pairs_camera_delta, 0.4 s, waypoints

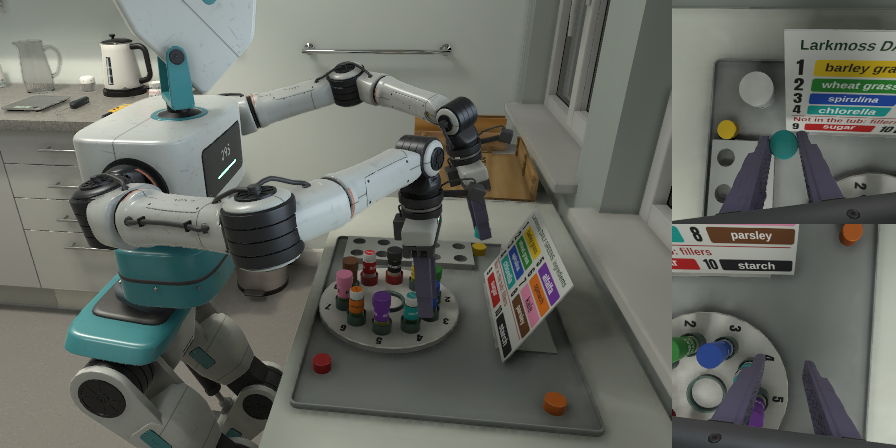R 156 131 916, 12 90 41, -26 43 -86, 46. L 313 11 1150, 31 85 43, 4 44 -90, 32. Base. Camera 642, -1 -90 -44

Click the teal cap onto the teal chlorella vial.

R: position x=+121 y=+65 z=-66 rotation rx=-2.6 ry=+1.0 rz=-12.3 | L: position x=-95 y=+37 z=-103 rotation rx=+0.0 ry=-0.1 rz=+0.1 grip=-32 | base forward=+0 left=+0 turn_left=+0.0
